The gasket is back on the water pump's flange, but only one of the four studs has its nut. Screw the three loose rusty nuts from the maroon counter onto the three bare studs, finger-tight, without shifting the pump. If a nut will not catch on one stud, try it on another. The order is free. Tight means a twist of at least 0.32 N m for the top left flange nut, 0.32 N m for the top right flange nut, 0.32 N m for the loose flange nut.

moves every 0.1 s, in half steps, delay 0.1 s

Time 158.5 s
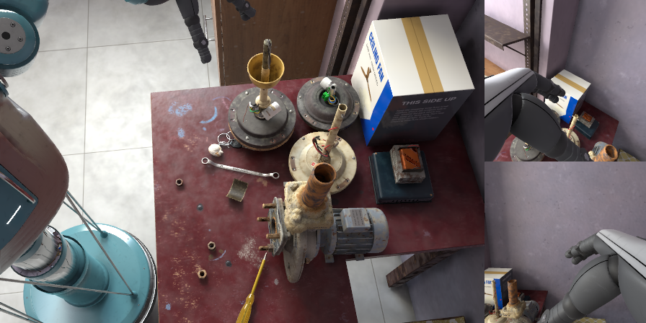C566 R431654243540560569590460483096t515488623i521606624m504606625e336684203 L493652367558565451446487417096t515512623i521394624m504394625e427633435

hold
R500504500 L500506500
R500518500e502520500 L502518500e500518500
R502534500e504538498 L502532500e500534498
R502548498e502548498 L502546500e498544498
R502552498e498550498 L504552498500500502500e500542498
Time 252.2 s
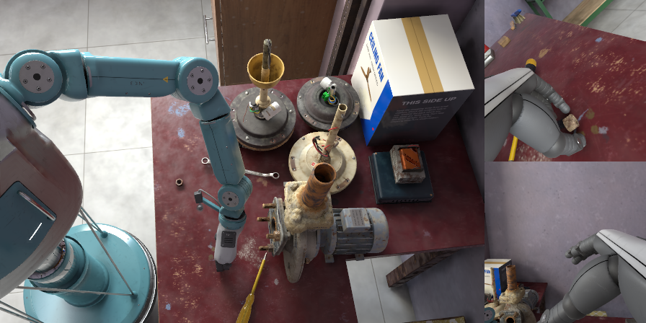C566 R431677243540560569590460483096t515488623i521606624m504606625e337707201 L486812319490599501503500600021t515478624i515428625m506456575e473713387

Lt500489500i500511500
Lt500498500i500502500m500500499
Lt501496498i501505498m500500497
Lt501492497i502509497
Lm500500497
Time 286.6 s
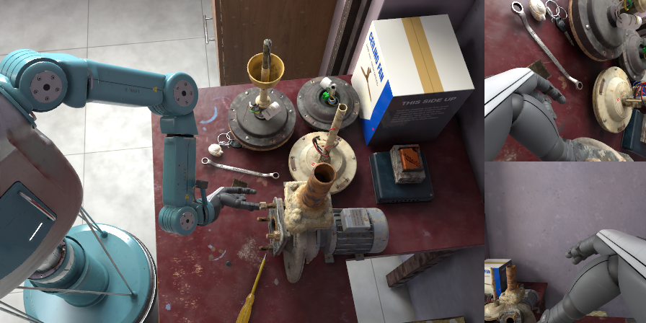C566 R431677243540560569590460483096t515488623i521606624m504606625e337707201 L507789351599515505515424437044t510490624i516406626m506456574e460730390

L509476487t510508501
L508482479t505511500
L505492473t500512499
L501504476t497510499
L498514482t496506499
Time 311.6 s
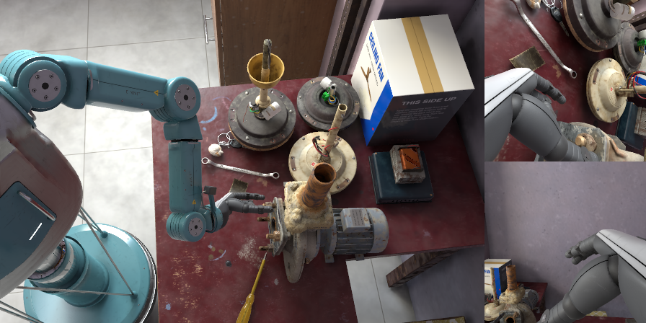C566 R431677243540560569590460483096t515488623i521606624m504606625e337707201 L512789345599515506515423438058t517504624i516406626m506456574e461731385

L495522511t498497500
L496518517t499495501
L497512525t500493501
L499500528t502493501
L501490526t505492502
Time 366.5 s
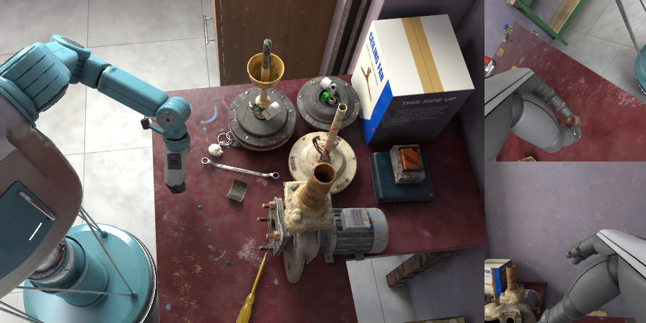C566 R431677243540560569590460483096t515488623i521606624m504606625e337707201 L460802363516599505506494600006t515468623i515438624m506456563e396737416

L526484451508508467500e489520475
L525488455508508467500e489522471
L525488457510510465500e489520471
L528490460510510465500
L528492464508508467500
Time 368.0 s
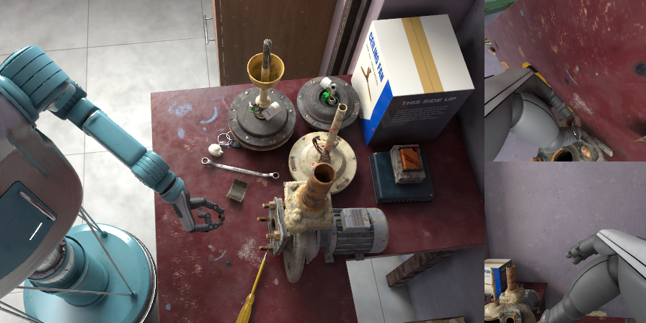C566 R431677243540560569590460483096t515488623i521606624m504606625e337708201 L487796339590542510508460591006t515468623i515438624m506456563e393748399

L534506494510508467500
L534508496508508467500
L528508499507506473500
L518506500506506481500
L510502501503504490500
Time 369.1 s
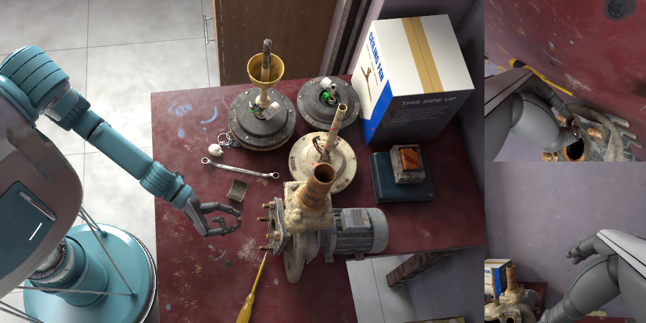C566 R431677243540560569590460483096t515488623i521606624m504606625e337707201 L497797338599514506502452588006t515468623i515438624m506456563e397751394

L534506502
L529504503
L522504501
L516504500
L512502501508500501500
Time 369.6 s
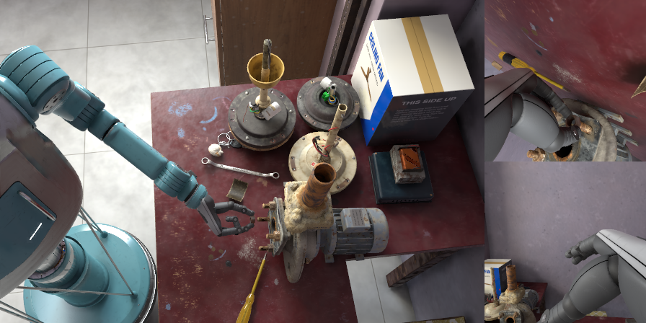C566 R431677243540560569590460483096t515488623i521606624m504606625e337708201 L505798339599514506502452588006t515468623i515438624m506456563e404752394

L506502499543506503500
L502502500581512504500
L504502500601516506500e546506484
L504500500606516508500
L502500502607516505500
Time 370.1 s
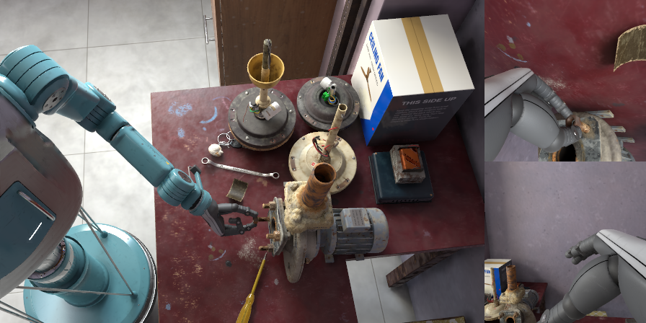C566 R431677243540560569590460483096t515488623i521606624m504606625e337708201 L506799339599514505511412546006t516468623i516439624m506456563e413753391

L502500502607516505500
L502500502605514506500
L504500502605514506500
L504498502607514505500e540504429
L502498502607514505500
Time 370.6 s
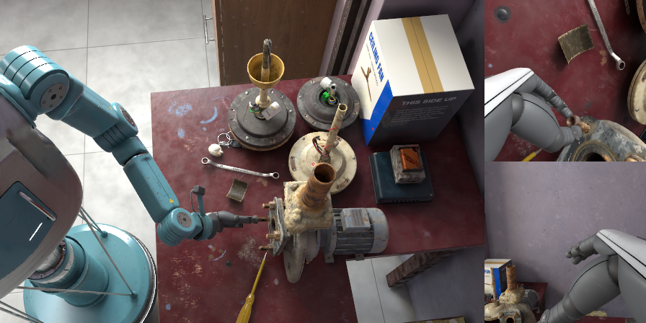C566 R431677243540560569590460483096t515488623i521606624m504606625e337708201 L506799339599515505515414452006t516468623i516439624m506456563e426754376

L504498502605516506500
L502496502599514506500
L498496500563508503500
L492496499524504501500
hold
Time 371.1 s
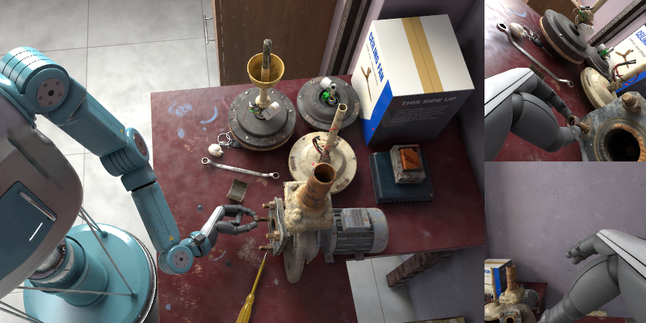C566 R431677243540560569590460483096t515488623i521606624m504606625e338708201 L506799339599515505510472404006t515468623i515438624m506456563e431754365

L494496501500500500500
hold
hold
L498498500t502490497i501509497m500499499
L500500500t501497499i501503499m500499500
L502500500t500501500i500499500m500501500
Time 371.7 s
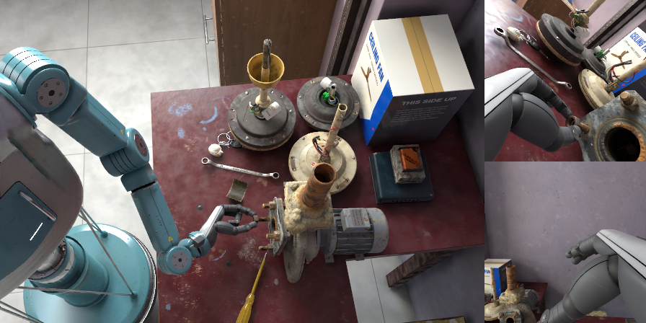C566 R431677243540560569590460483096t515488623i521606624m504606625e337708201 L505799339599515505509473404006t515467623i515438625m506455563e431754365

L502500500502500500500i500499500m500501501
L504500503512502501500t500502500i500498500
L505502507520502502500t500503500i500498500
L503504510514502500500t500507500i500494500m500500502
L501504508t500514500i500488500m500500504
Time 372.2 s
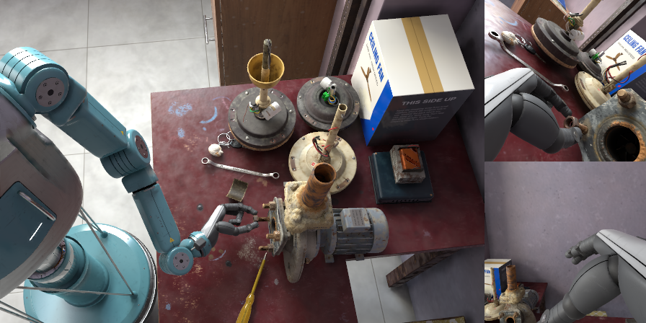C566 R431677243540560569590460483096t515488623i521606624m504606625e337708201 L506799340599515506508482402012t515472624i515435625m506456564e432753363

L501502508t500521500i500484500m500501507
L499502506t500523500i500481501m500501507
L499502506t500519500i500482500m500500506
L499502508t500510500
L499500508i500494500m500499502
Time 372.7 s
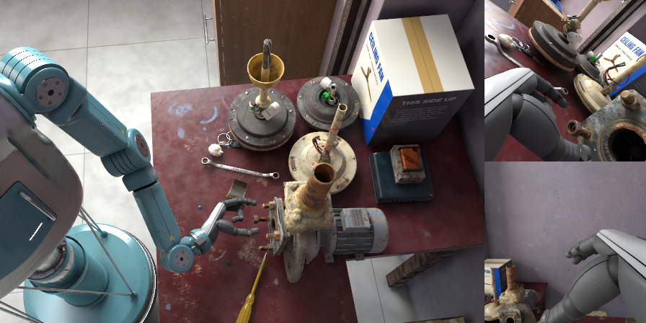C566 R431677243540560569590460483096t515488623i521606624m504606625e337708201 L506799342599515505508482402050t515499624i515410625m506457573e432753365

L499500506
L501500506
L501502508
L499502508
L499502506
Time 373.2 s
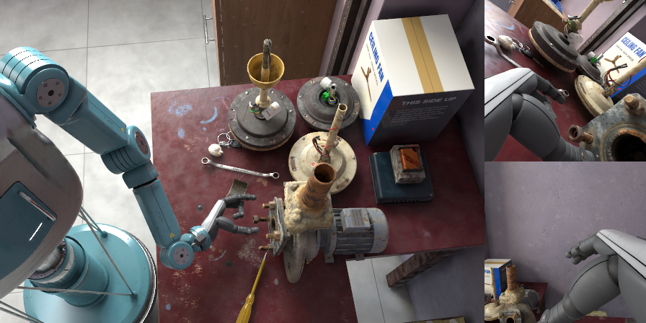C566 R431677243540560569590460483096t515488623i521606624m504606625e337708201 L506800344599515505508482402055t515501624i515407626m506456574e432753367

L499500506
L499504508
L498514514
L496522519
L497518523
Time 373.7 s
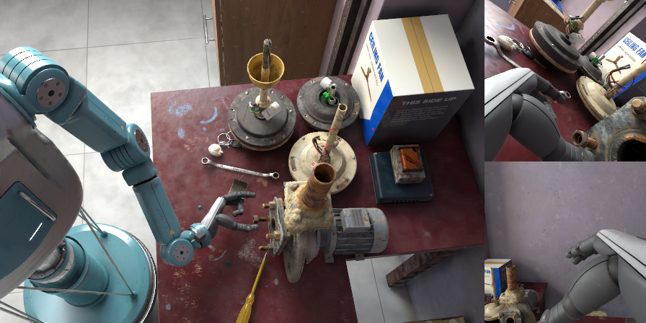C566 R431677243540560569590460483096t515488623i521606624m504606625e337708201 L506802347599515505508482402055t515501624i515407626m506456574e431753368

L497510525t500498501
L499500526
L499494526t502495501
L501488522t505493502
L504480516t508491502
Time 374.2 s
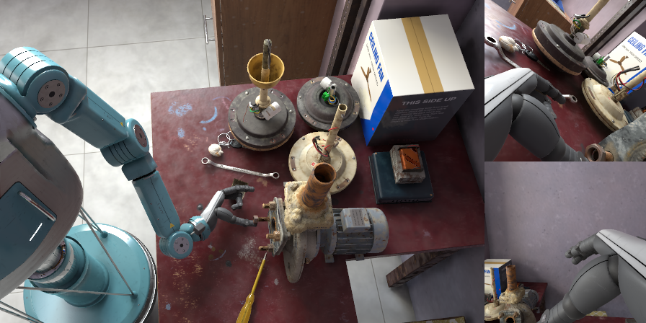C566 R431677243540560569590460483096t515488623i521606624m504606625e337708201 L505803352599516505508483402059t508505623i515407626m506456574e431753373

L507476505t510493502
L507474495t514495502
L508476485t517498501
L509482477t517505500
L507494473t510508499
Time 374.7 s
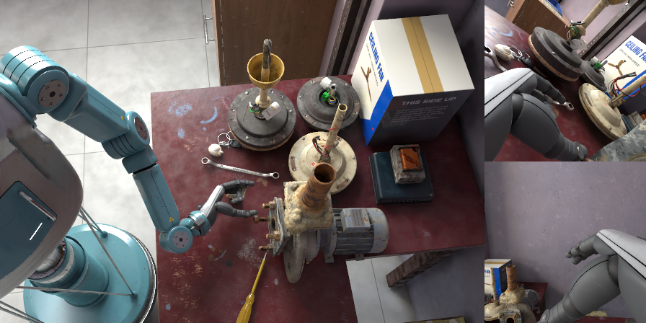C566 R431677243540560569590460483096t515488623i521606624m504606625e338708201 L506799352599515505508483402044t518490626i515407626m506456574e432753375

L503504475500500500500t503510499
L500512484t495505500
L497516490t492503500
L496520498t490501500
L497520508t491499500
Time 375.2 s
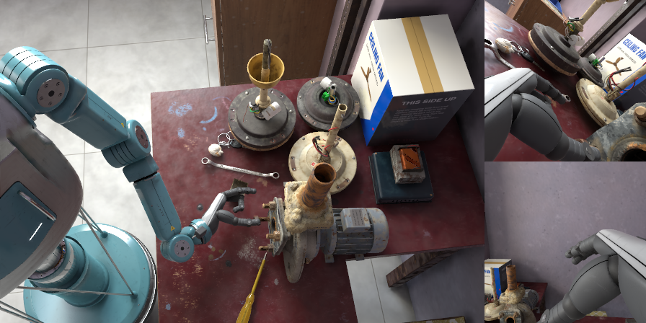C566 R431677243540560569590460483096t515488623i521606624m504606625e337708201 L506801348599515505508483402056t521502625i515407626m506456574e432753369

L498516516t491497500
L499510522t493494500
L499500526t496493500
L501490524t500493501
L502484518t503493501
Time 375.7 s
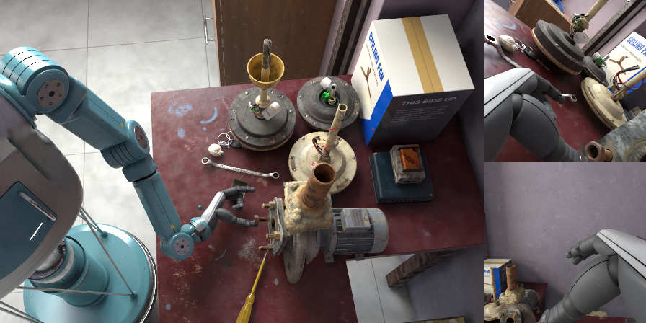C566 R431677243540560569590460483096t515488623i521606624m504606625e337708201 L506803352599515505508483402056t508503623i515407626m506456574e431753372

L503480510t506494501
L506478499t509497501
L507478489t511501501
L506484481t512505501
L505492475t509509500
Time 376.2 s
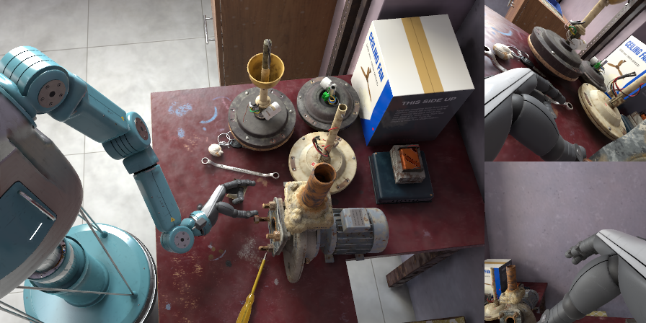C566 R431677243540560569590460483096t515488623i521606624m504606625e338708201 L506799353599515506508484402044t513490625i515407626m506456574e432753375

L503502473t505512499
L501510476t500512499
L498518484t497510499
L495522495t495507499
L497518504t494503500
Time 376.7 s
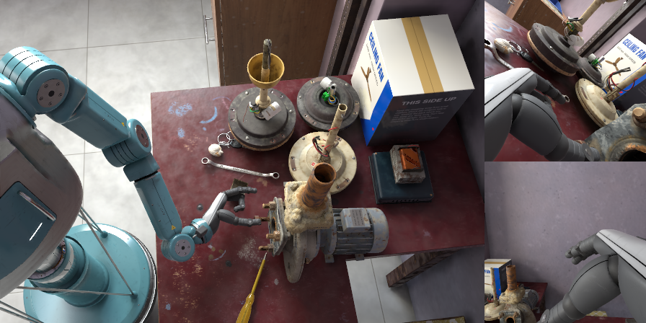C566 R431677243540560569590460483096t515488623i521606624m504606625e337708201 L506801348599515505508483402058t521504624i515407626m506456574e432753369

L497516512t494500500
L498512518t495496500
L498506520t497494501
L500500516t498492501
Lt501491501
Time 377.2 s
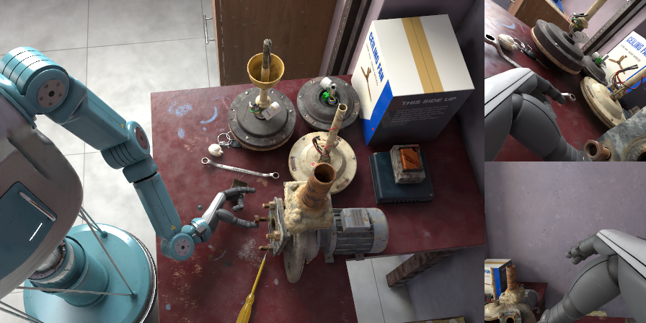C566 R431677243540560569590460483096t515488623i521606624m504606625e337708201 L506804351599515505508483402061t511507623i515407626m506456574e431753371

L501498506t503490501
Lt505491501
Lt506493501
Lt507495501
L500496502t508497501
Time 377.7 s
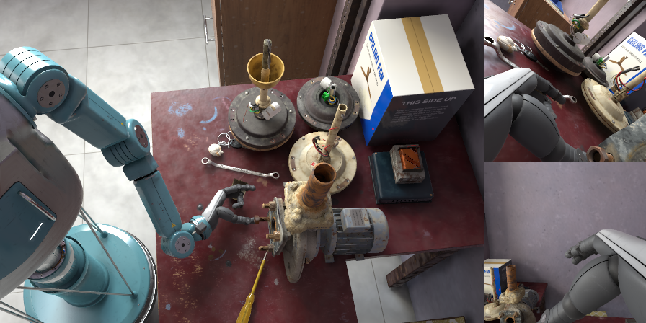C566 R431677243540560569590460483096t515488623i521606624m504606625e338708201 L506804352599515505508484402052t511498624i515407626m506456574e431753371

L497490508
L495484511t508500501
L499478506t509502501
L504478498t509505501
L505482487t506507500
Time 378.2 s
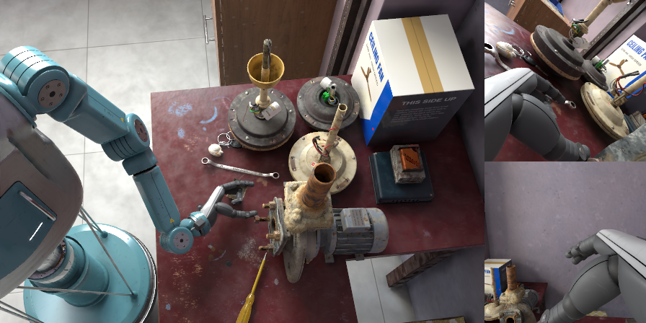C566 R431677243540560569590460483096t515488623i521606624m504606625e337708201 L505800354599515506508484402047t517493625i515407626m506456574e431753375

L504488481t502508499
L502496480t499506499
L499502478t497505499
L500510480t496503499
L498516486t495500500
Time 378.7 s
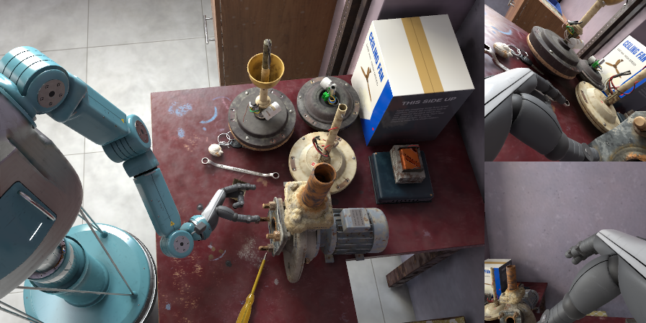C566 R431677243540560569590460483096t515488623i521606624m504606625e337708201 L506799349599515505508483402056t520502625i515407626m506456574e432753371

L498522496t495498500
L497520506t495497500
L498516516t496496500
L497512523t496494501
L499504526t497493501
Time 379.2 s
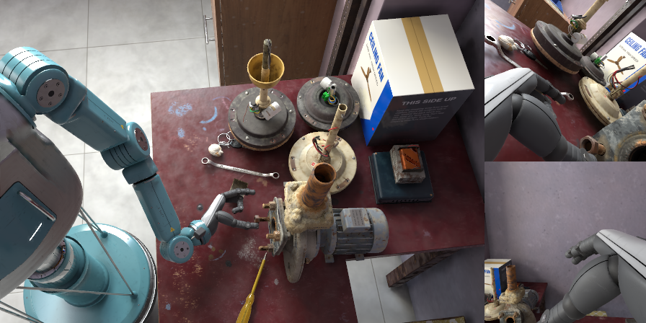C566 R431677243540560569590460483096t515488623i521606624m504606625e337708201 L506803349599515505507483402059t514505624i515407626m506456574e431753370

L501494526t501492501
L502486520t504491501
L503478512t507492502
L506476501t509495501
L505478491t511501501
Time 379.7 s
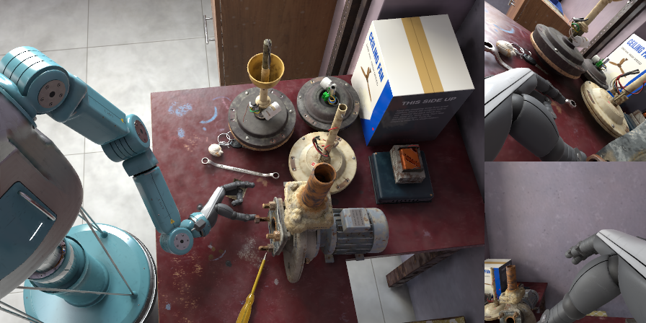C566 R431677243540560569590460483096t515488623i521606624m504606625e338708201 L506801354599515505508484402047t508493624i515407626m506456574e431753375

L504484481t510505500
L503492475t506508500
L503502473t503510500
L501510478t499511499
L498518484t496510499
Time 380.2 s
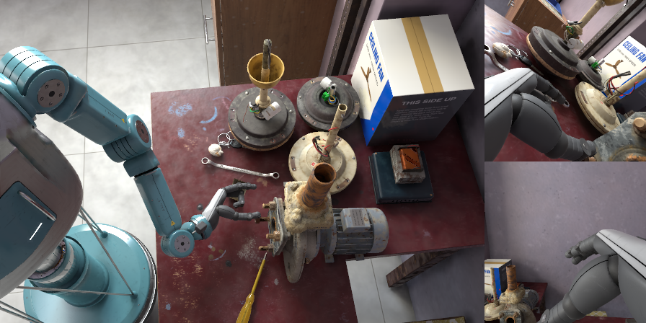C566 R431677243540560569590460483096t515488623i521606624m504606625e337708201 L507799349599515506508483402049t523496625i515407626m506456574e432753371

L495522495t493508499
L497520506t493504499
L498516514t494500499
L498512520t495496500
L499502522t497495500
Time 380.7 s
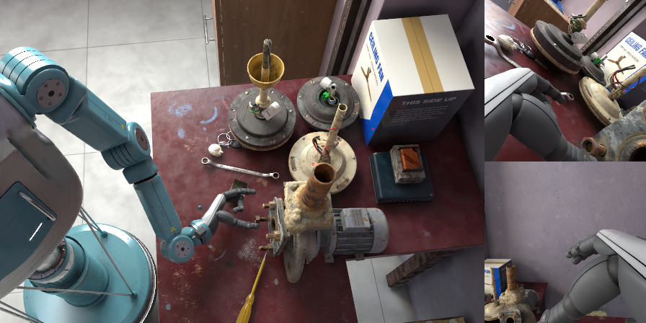C566 R431677243540560569590460483096t515488623i521606624m504606625e337708201 L506803349599515505508483402061t514507623i515407626m506456574e432753370

L501492524t499494501
L502484520t502493501
L503480512t506493501
L506476503t510494502
L507476493t514495502
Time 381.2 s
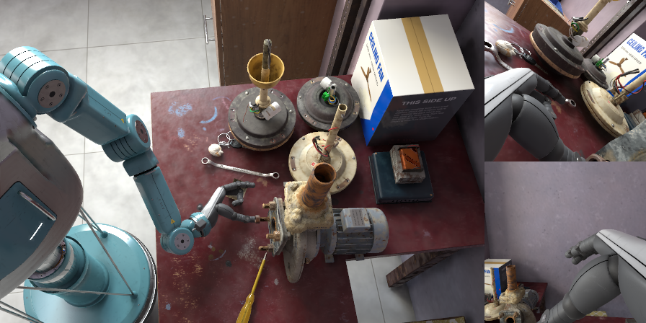C566 R431677243540560569590460483096t515488623i521606624m504606625e338708201 L506802353599516505508484402054t503500623i515407626m506456574e432753375

L506478485t519497502
L507482477t522499502
L507488475t524502502
L507494475t526506502
L508502479t528511501
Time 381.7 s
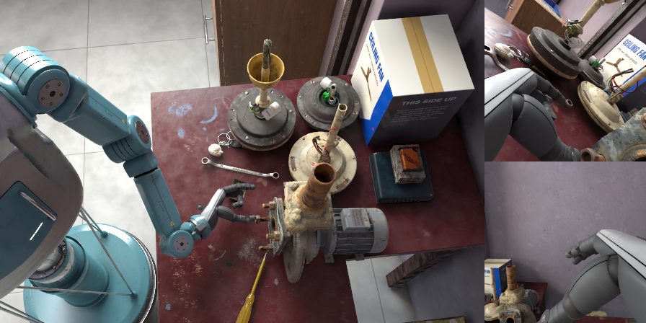C566 R431677243540560569590460483096t515488623i521606624m504606625e338708201 L506801350598517506508486401041t503488623i515407626m506456574e432753371

L508506485t529516500
L509506495t527519499
L508504503t523520498
L509498509t521519497
L510492515t518515496
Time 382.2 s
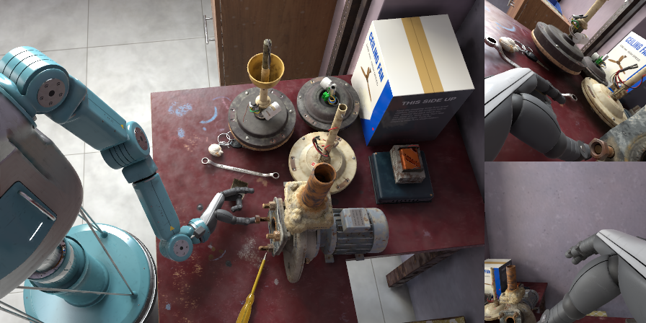C566 R431677243540560569590460483096t515488623i521606624m504606625e337708201 L505805350599516505507485401052t517498625i515407626m506456574e431753370

L508484517t517511496
L510476513t517507497
L509470507t518503498
L510466499t520500499
L509466489t524498500
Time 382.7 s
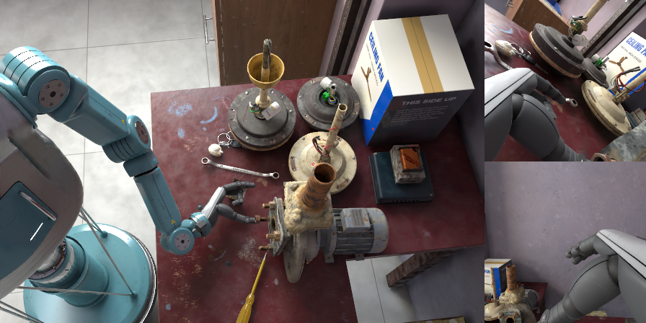C566 R431677243540560569590460483096t515488623i521606624m504606625e338708201 L506803354598517505507487401062t508508622i515407626m506456574e432753374

L510470481t526497500
L511474475t526497501
L511480473t526499500
L511488475
L510498479
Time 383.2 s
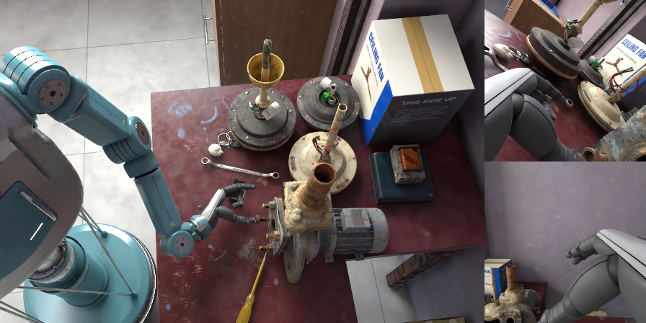C566 R431677243540560569590460483096t515488623i521606624m504606625e338708201 L506801350598517505508487401048t505494623i515407626m506456574e432753371

L507504487t526508500
L503510506t521502500
L498516516t507499500
L498510520t505497500
L499506522t501495501
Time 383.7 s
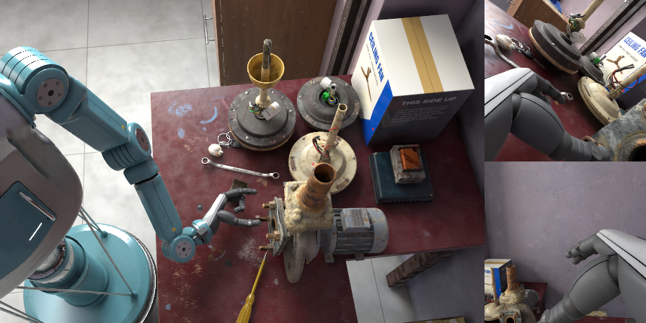C566 R431677243540560569590460483096t515488623i521606624m504606625e337708201 L507803349599515505507483402061t535507622i515407626m506456574e432753369

Lt496493502
Lt492492503
Lt488490503
Lt486490503
Lt483489503
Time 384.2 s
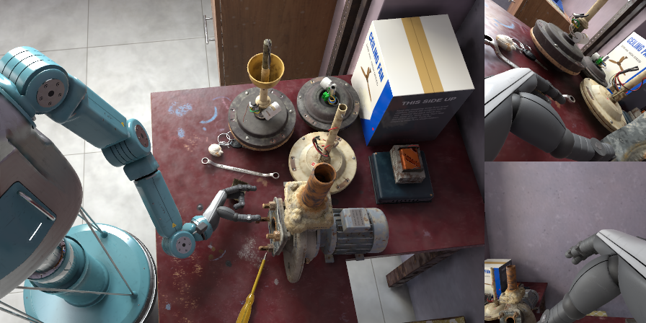C566 R431677243540560569590460483096t515488623i521606624m504606625e337708201 L507803351599514505508482402059t537506622i515407626m506456574e432753371

L500494502t482489502
L502468498t480489502
L501462492t481489501
L502484482t480492500
L499508478t484496499
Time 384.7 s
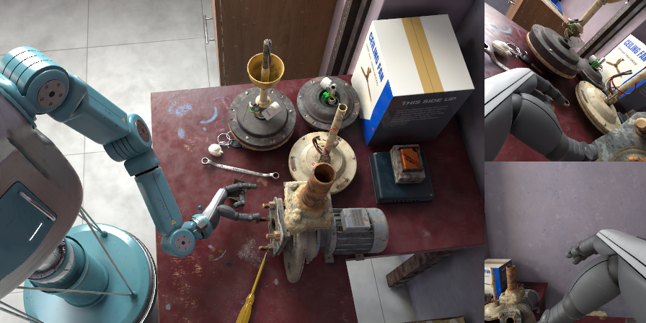C566 R431677243540560569590460483096t515488623i521606624m504606625e337708201 L507797350599515505508483402048t517494625i515407626m506456574e433753373

L496522484t486500499
L495530495t485504498
L495534505t484503498
L494526515
L496512519t501500500
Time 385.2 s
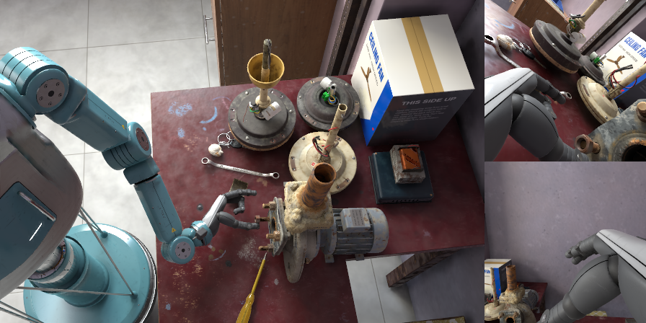C566 R431677243540560569590460483096t515488623i521606624m504606625e338708201 L506803348599515506508483402051t503497623i515407626m506456574e432753369

L496504521t510503501
L501496522t512503501
L502488518
L504482514t507502501
L505476505t509502501
